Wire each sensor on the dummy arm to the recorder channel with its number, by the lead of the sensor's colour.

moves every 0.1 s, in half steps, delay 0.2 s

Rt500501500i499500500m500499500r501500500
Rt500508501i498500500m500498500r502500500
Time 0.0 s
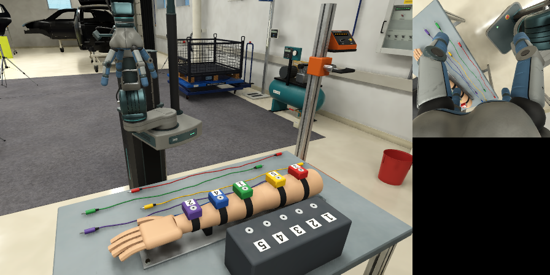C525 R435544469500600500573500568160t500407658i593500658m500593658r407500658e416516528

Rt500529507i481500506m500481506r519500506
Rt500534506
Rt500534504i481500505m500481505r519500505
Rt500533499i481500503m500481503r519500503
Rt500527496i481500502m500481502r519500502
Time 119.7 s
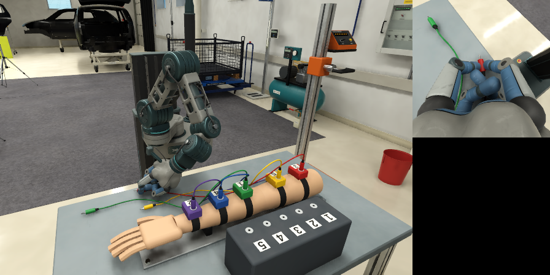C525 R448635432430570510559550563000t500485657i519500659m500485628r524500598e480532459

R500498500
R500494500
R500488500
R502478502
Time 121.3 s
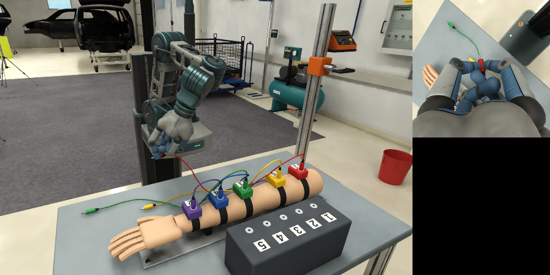C525 R471591421463593503589534530000t500485657i519500660m500485628r524500598e471519474

R595442447477524468500e569502497
R596448441477524470500e549506498
R593456437477524470500e501500496
R589464440477524470500e454498496
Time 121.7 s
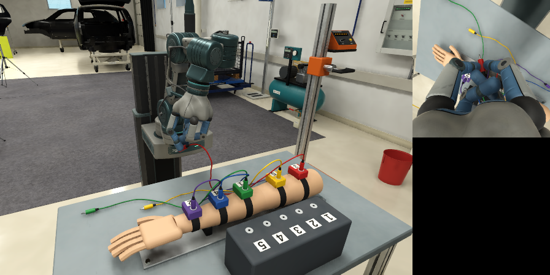C525 R491579409484598492598516510000t500485657i519500660m500485628r524500598e484520473

R582470446479522470500e436502489
R587476447477520468500e439508480
R598482440474522467500e455520473
R603490435473526461500e470522474
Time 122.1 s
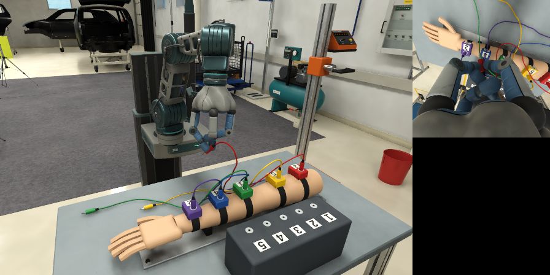C525 R509574397501598478600497492000t500485657i519500660m500485628r524500598e476521471

R604504433472528457500e481522478
R601520435470528457500
R593536439468528456500
R582548446470526457500
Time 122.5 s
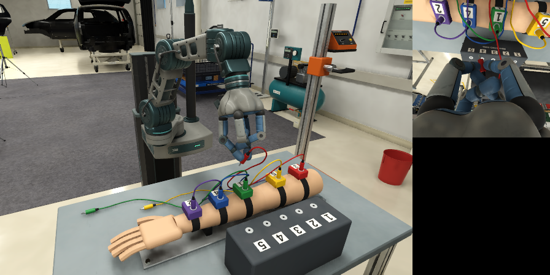C525 R530574382519589457592469476000t500485657i519500660m500485628r524500598e474525466

R564556454476524462500
R545560464482518473500
R531558475486510483500
R519548484
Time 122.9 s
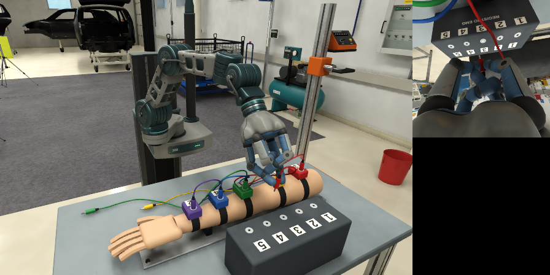C525 R544584372530574439576443469000t500485657i519500660m500485628r524500598e477529464

R508536490497502497500
R505524495
R504514499
R500508500
